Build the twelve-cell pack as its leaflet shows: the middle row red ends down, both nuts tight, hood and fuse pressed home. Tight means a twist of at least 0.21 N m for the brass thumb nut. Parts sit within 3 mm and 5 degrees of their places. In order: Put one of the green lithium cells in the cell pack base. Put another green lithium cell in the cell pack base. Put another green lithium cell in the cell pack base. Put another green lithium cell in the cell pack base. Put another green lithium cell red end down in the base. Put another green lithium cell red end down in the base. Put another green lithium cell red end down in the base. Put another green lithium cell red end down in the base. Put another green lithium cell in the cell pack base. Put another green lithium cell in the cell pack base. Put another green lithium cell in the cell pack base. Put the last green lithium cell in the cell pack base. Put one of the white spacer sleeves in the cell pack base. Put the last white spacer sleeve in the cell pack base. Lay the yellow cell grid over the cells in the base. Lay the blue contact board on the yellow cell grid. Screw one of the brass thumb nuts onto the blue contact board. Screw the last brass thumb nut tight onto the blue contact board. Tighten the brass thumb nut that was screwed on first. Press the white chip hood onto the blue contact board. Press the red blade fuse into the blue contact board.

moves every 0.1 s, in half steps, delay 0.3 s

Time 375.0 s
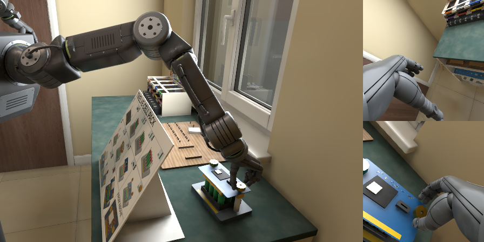C522 R547596395500600500590500544033t510515605i520561605m506561605r492534555l482533550e485506419 L333533541500600500472500404080t513510603i518411604m503410605r489410602l476412586e260480481

R545500480t499500500
R522500533e498494506
R489498568e488460528
R457496556e487454530
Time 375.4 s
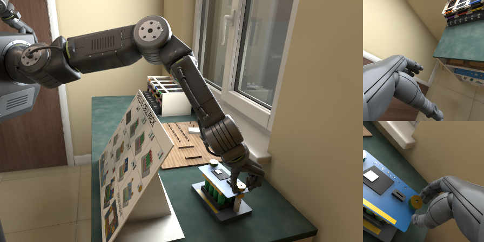C522 R549596387500600501590500544031t513518604i520562606m506561605r492534555l482533550e486509417 L333533541500600500472500404080t513510603i518411604m503410605r489410602l476412586e260480481

R445496524t504502500e488462521
R472496467500500500500t506505500e498498491
R510498428t502502500
R538500438
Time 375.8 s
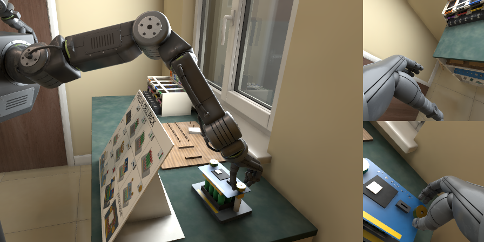C522 R547596395500600500590500544033t510515605i520561605m506561605r492534555l482533550e485506418 L333533541500600500472500404080t513510603i518411604m503410605r489410602l476412586e260480481

R546500478t499500500
R522500533
R489498568
R457496556
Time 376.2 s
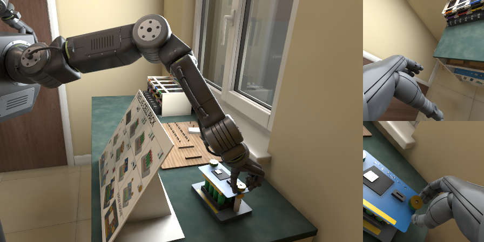C522 R549596388500600500590500544031t513518605i520562606m506561605r492534555l482533550e485508416 L333533541500600500472500404080t513510603i518411604m503410605r489410602l476412586e260481481

R445496524
R472498467t506505500
R509500426t502502500
R538500438
